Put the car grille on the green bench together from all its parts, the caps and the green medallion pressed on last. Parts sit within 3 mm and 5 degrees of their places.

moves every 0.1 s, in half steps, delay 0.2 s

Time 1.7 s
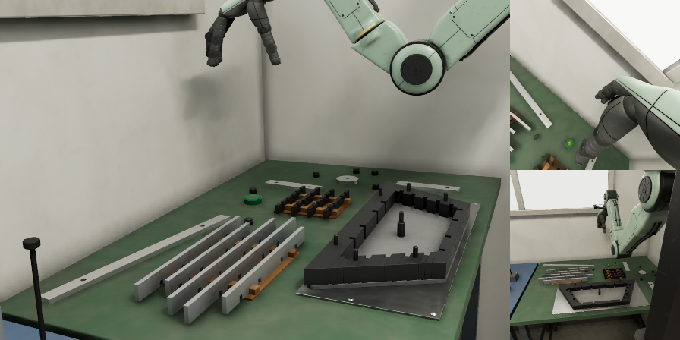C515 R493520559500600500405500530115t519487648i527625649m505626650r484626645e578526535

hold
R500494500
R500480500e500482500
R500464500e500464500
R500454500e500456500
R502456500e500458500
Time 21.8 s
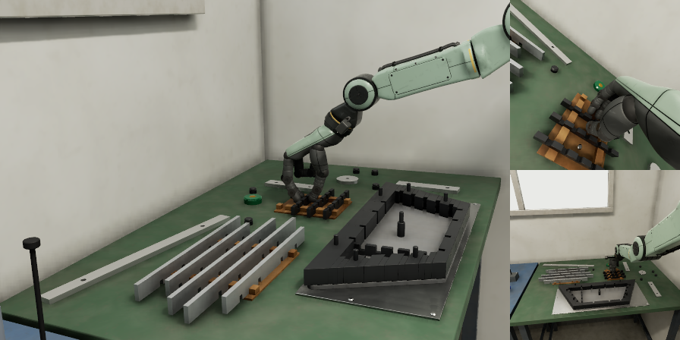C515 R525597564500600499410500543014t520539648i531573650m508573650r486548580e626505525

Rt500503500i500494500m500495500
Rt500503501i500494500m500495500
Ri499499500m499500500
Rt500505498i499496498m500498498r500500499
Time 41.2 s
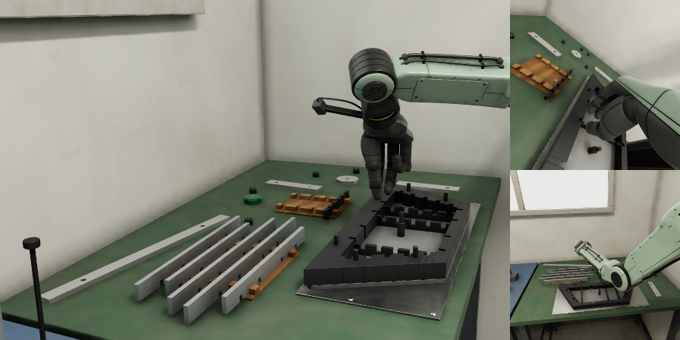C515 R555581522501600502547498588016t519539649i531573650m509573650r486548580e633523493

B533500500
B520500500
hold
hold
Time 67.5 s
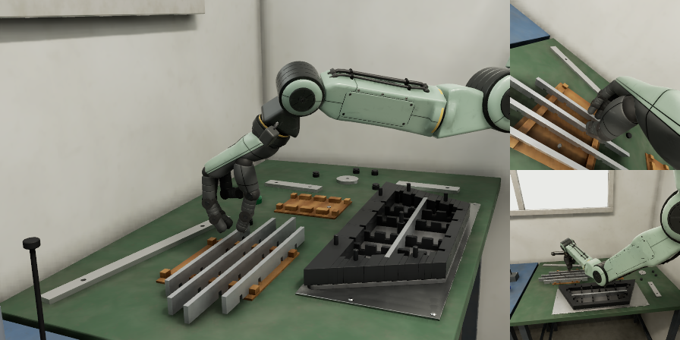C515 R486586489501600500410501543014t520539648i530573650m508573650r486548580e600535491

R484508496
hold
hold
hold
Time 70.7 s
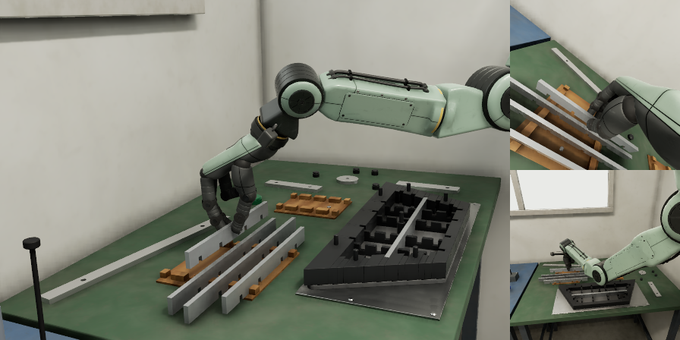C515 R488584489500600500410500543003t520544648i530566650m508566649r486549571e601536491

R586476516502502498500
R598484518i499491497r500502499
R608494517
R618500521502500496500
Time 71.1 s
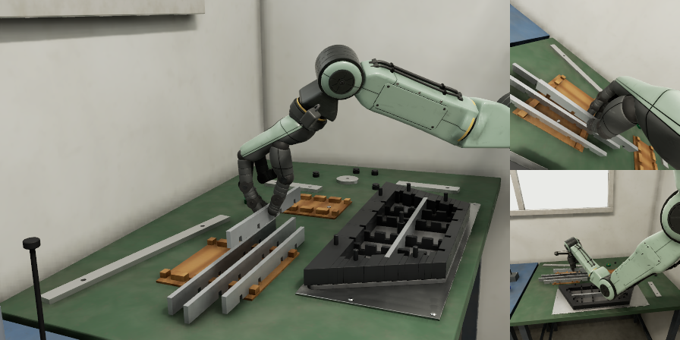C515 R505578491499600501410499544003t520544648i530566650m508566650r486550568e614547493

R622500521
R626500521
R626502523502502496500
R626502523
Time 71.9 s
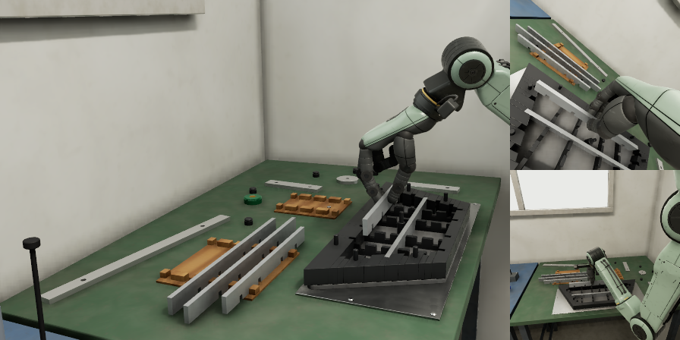C515 R559578500500600502410499544003t520544648i531566650m508566650r486552567e658565499

R588506518
R558508512
R530508506
R512506502
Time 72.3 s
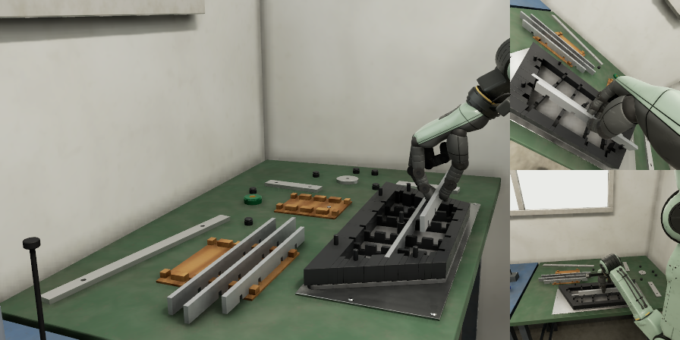C515 R582579504501600503411500545003t520544648i531566650m508566650r486552567e681565503

hold
hold
hold
hold
hold
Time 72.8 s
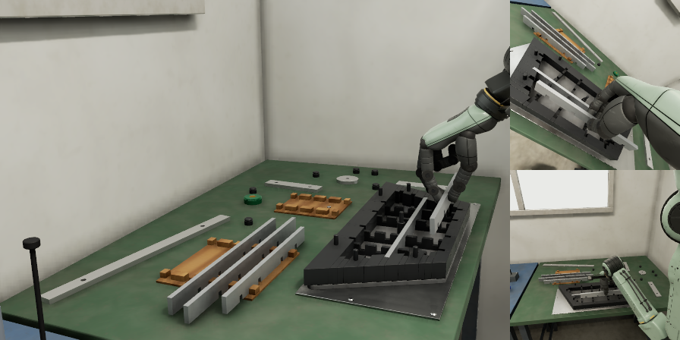C515 R584580504502600503411500545003t520544648i531566650m508566650r486552567e686565503

hold
R500500498506502504500
R500502496508502506500
R500514496508502504500
R500524498506500500500
R500528498504500498500
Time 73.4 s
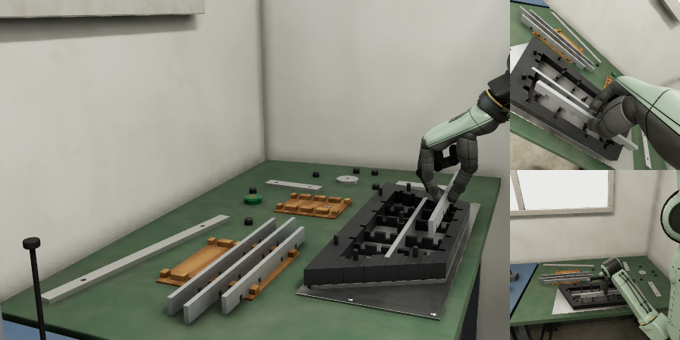C515 R584580504500600507411497546003t520544648i531566650m508566650r486552567e687565504

R498526498504498498500
R498518498502494500500t503515495m499492496
R500508496500490502500
R498500492500492502500
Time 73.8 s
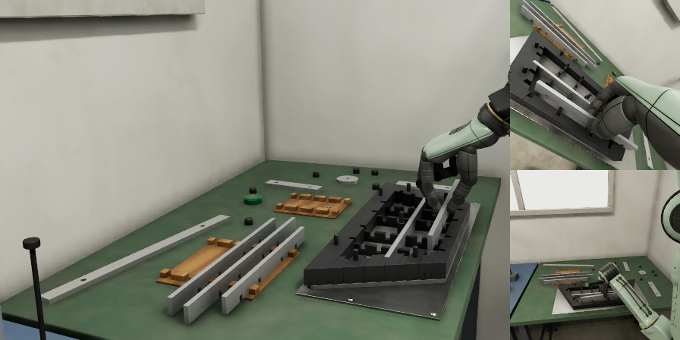C515 R584586504501599511411496545003t520544648i531566650m508566650r486552567e689564505

R494498488500496500500
R492500486
R492500484498502500500
R494500486
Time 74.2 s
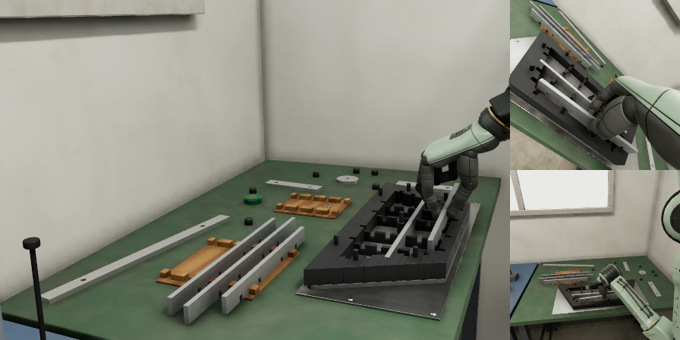C515 R583587502499599511409495541003t520544648i531566650m508566649r486552567e690564505

R494502488498502500500
R492502492496502498500
R492504496492502496500
R494506500490502494500
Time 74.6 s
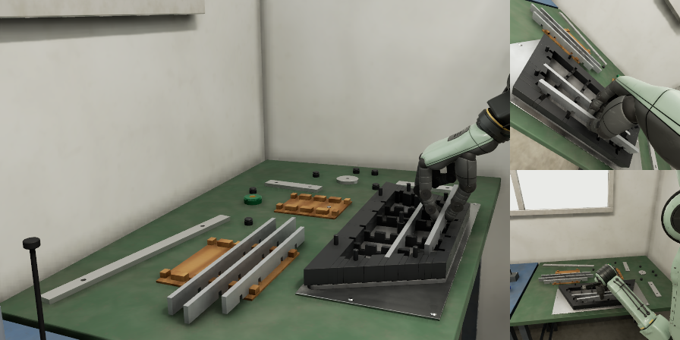C515 R581587499500600510409495542003t520544648i531566650m508566649r486552567e687565505

R496506502490504494500
R498504502492502498500
R498504502
R498502502498500502500
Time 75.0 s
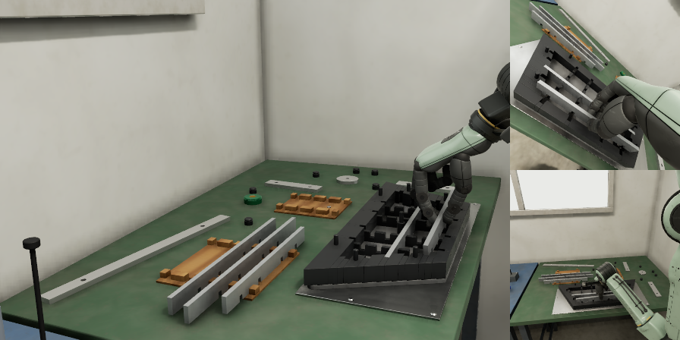C515 R580588499504600503410502544002t520544648i531566650m508566649r486552567e684565504

R498502502496500502500
R498504502498500502500
R498502502500502504500
R502500500504502508500
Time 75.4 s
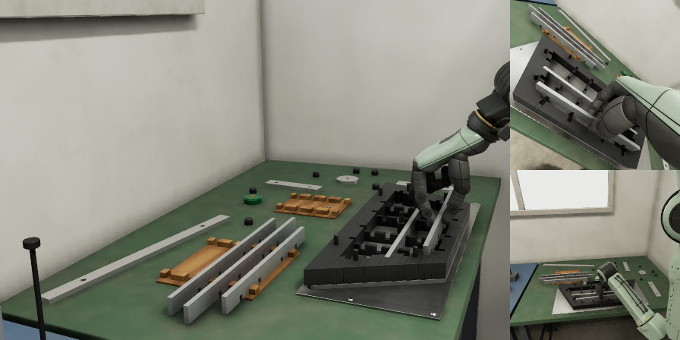C515 R580589499503600500410502544002t520544648i531566650m508566649r486552567e685565504

R504500498506500510500
R504500498504500508500
hold
hold
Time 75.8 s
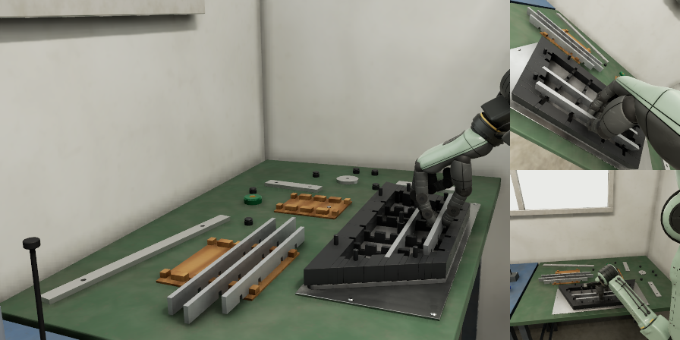C515 R580589499498600503410497544003t520544648i531566650m508566649r486552567e689564505

R500500500
hold
hold
R500502500t501512496i498493497m500495497
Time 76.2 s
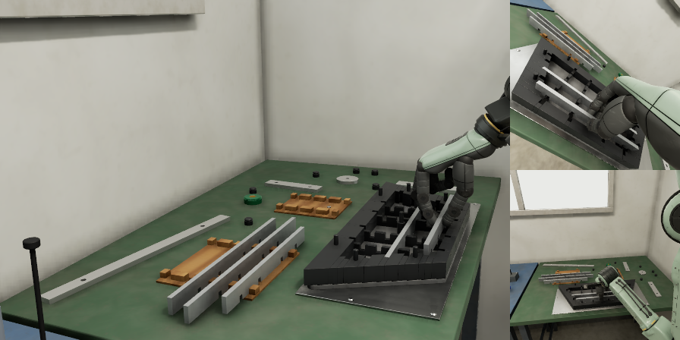C515 R580589499496600503411495544003t520544648i531566650m508566649r486552567e690564505

Rt500504499i499498499m500498499
R500502500t500499500i500501500m500501500
R500504500
Rt500499500
Rt500498500i500500499m500500499
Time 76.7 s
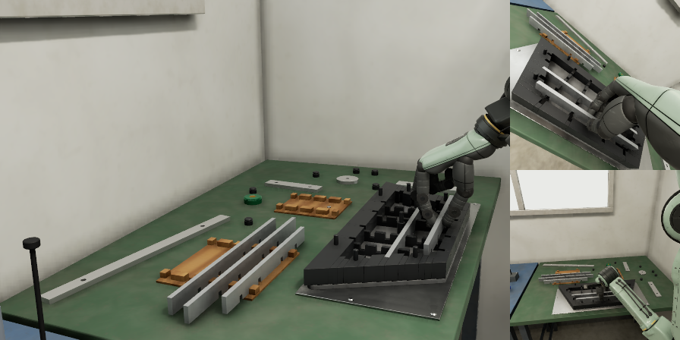C515 R580589499496600503411495545004t520544648i531567650m508567650r486552567e690564505

R502500500t500496500i500503499m500502499
R502496500t500494500i500504499m500503499
R500492500i500503500
R498486500t500498501i500504501m500503501r500498504
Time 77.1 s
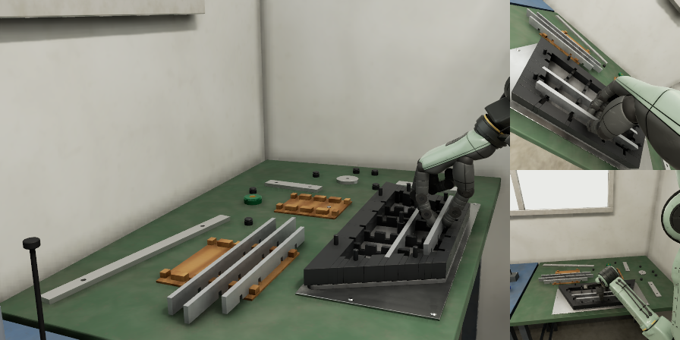C515 R581589499496600503411495545007t520542648i531568649m508569649r486552567e690564505

R488478498t500501501i500502501r500497507
R472476496m500502501r500497508
R446482492r500498508
R422490488500500498500
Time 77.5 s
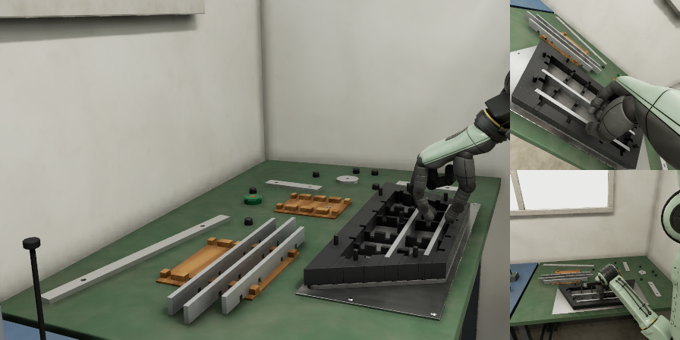C515 R580586499496600503411495545015t520538648i531573650m508572650r486550571e688565505

R400498486
R386504485500498498500
R382506483r500500501
R380506483498500500500
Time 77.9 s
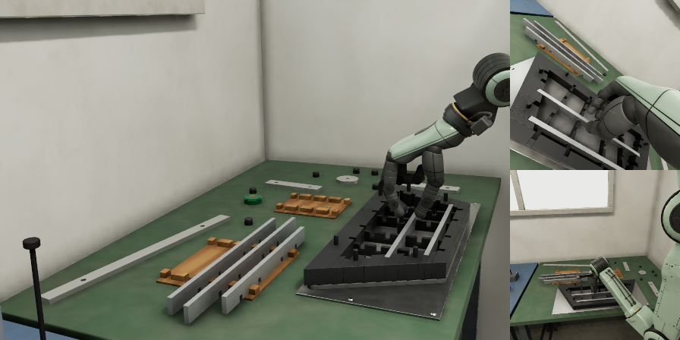C515 R563584497498600503411496545015t520539649i531573650m508573650r486548579e669566501

R382506483
R382508483498498502500
R380508483498498502500
R382508485
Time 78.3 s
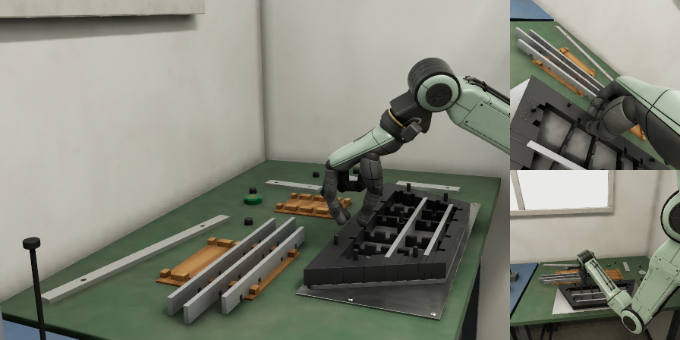C515 R537585493500600502410499544014t520539649i531573650m508573650r486548580e645562496

R388506485498500502500
R394506485
R402506484
R410506486500498502500
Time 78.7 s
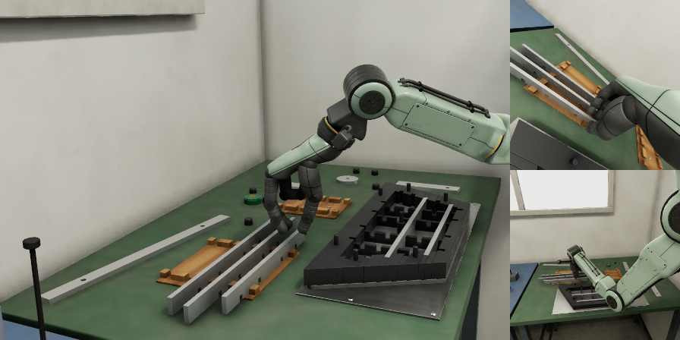C515 R511587490500600501410500543014t520539649i531573650m508573650r486548580e622552493

R428506488
R452504492498500502500
R474502496
hold
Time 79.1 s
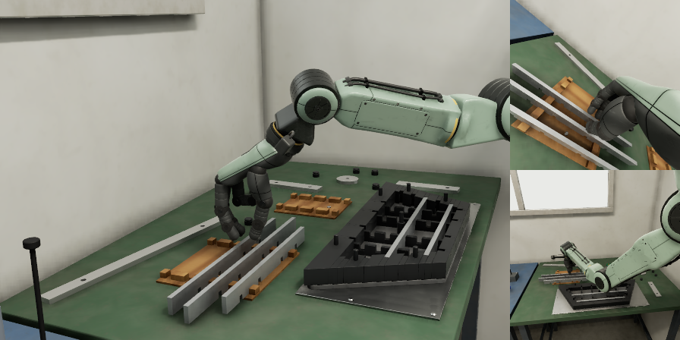C515 R492588487501600501410500543014t520539649i531573650m508573650r486548580e605540491

hold
hold
hold
R500512498
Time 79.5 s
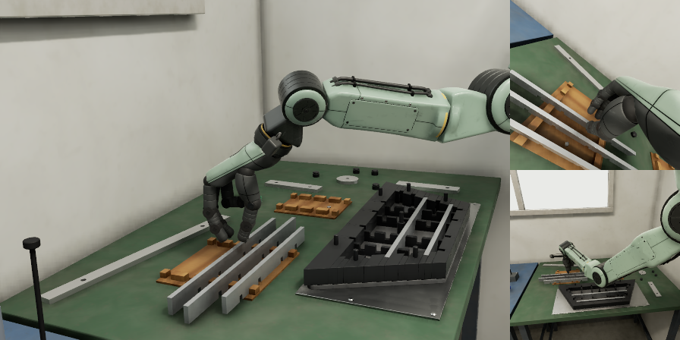C515 R488589487500600500410500543014t520539649i531573650m508573650r486548580e602537490

R500524500
R500526500
R500522500
R500518500
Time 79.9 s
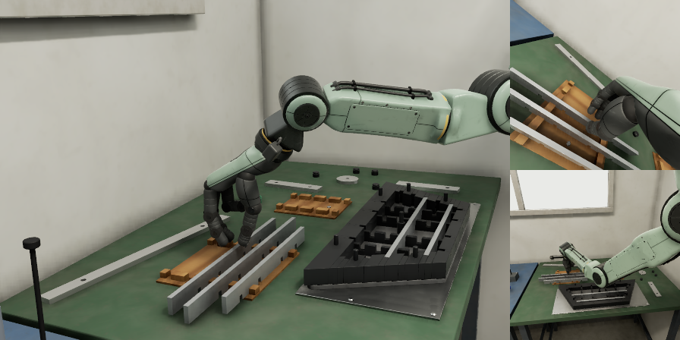C515 R488591487500600500410500543014t520539649i531573650m508573650r486548580e603537490

R502514500t500502500i500498500m500498500
R502508500t500505500i500494500m500495500
Rt500505500
Rt500505500i499494500m500495500
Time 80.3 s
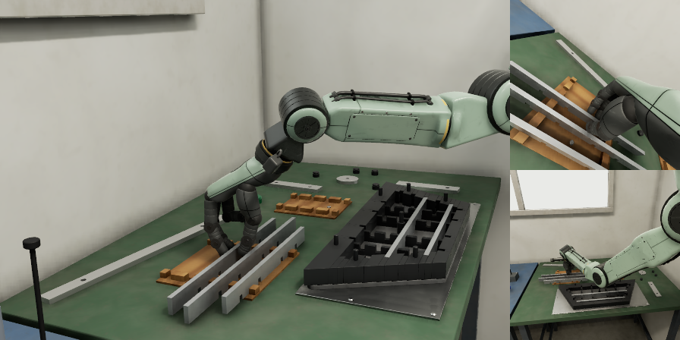C515 R488595487500600500410500543014t520540649i531573650m508573650r486548580e603537490

Rt500502500i499498500m500495500
Ri499498499m500499499
Rt500508497i499495498m500497498r500500499
R500502500t501515495i499492497m500494496r500500496
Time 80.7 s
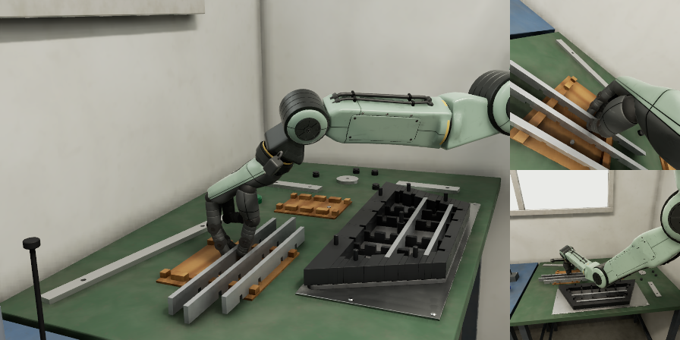C515 R488596487500600500410500543005t520543649i531568651m508568651r486548580e603537490

Rt502519493i498490496m500492496
R500498500t502517494r500500496
R500494500m499492496r500500497
R502486500r500500497
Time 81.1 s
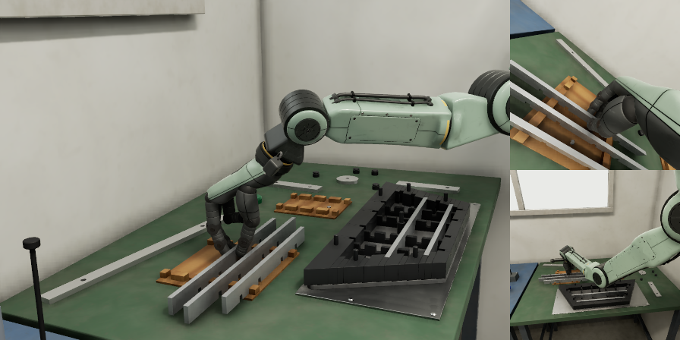C515 R488596487500600500410500543003t520545648i531567650m508568650r486548576e603537490

R512474504r500501497
R524462510r500501497
R542454518
R556446524r500501497
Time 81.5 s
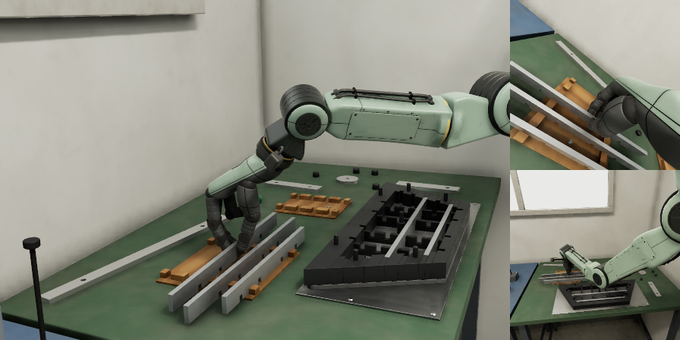C515 R489593487500600500410500543003t520545648i530567650m508567649r486548573e604538491

R570452530
R580460534502500498500
R590474538r500501498
R600484542
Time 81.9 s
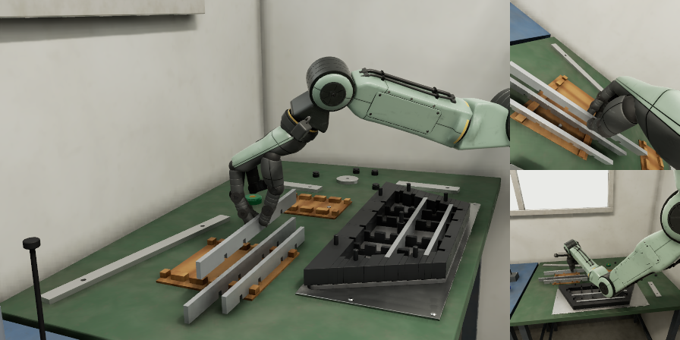C515 R501582492499600500410499543003t519545648i530567650m508567649r486550569e613546493

R608494543
R610498545502500496500
R610500545
R610502545
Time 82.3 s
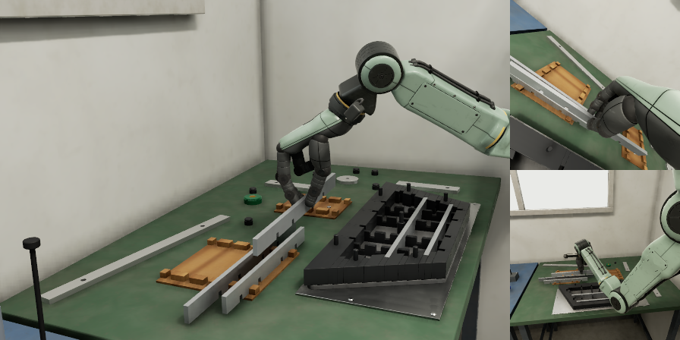C515 R523578500499600501410499543002t519545648i530567650m508567649r486551568e630557498

R610502545502500496500
R610502545
R598502540
R580506532502500498500
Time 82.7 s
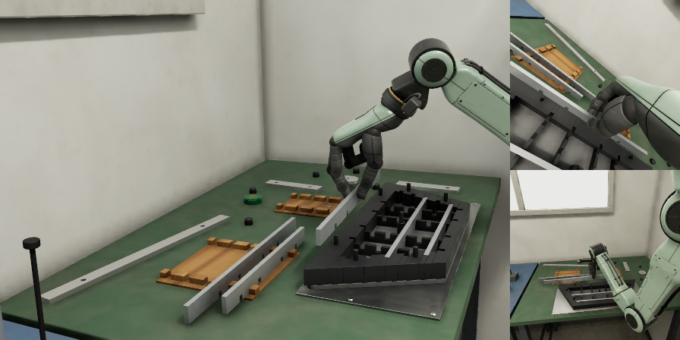C515 R547578510500600502410499543002t519545648i530567650m508567649r486551567e651563501

R556508524
R530508514
R512506506
hold
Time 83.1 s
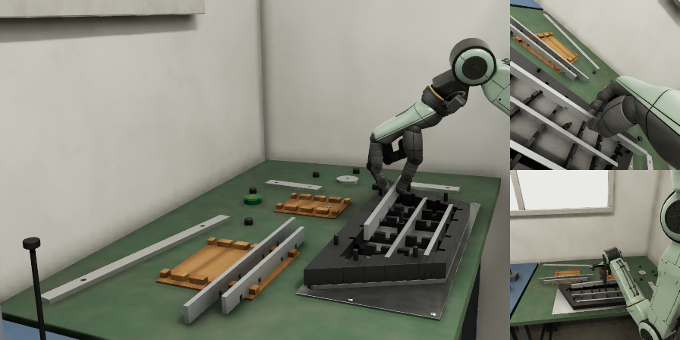C515 R565579517500600503410499543002t519545648i530567650m508567649r486551567e668566502

R502500500500500498500
hold
hold
hold
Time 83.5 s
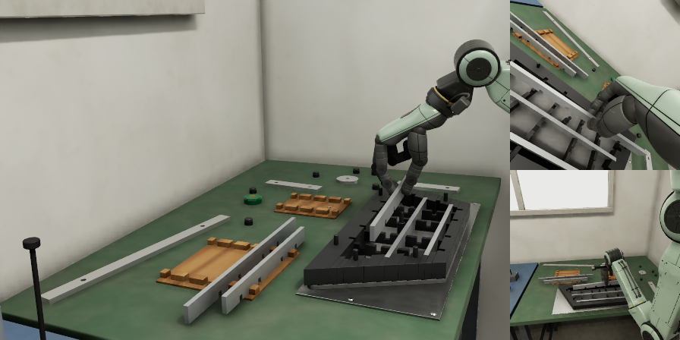C515 R567580517501600503409500543002t519545648i530567650m508567649r486551567e669566502

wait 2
R498502502496498500500
R496506504492498500500
R498516502
R500526500502500498500
